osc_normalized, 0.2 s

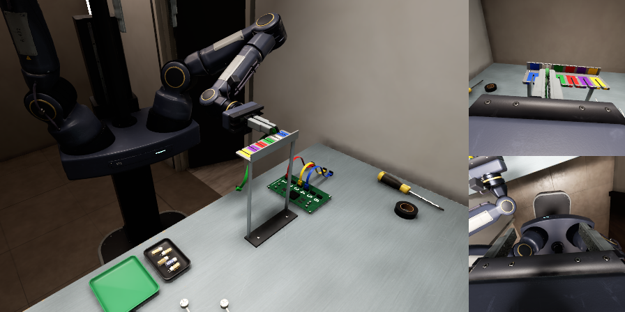R 305 47 497, 0 0 -100, 0 -100 0, 110. L 528 247 265, 98 19 0, 19 -98 0, 5. Camera 1068 -177 617, -73 43 -53, 52 86 -1

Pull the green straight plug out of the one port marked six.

[0.000, 0.000, 0.000, 0.000, 0.000, 0.000, -1.00, 0.052, 0.010, 0.000, 0.000, 0.000, 0.000, 1.00]
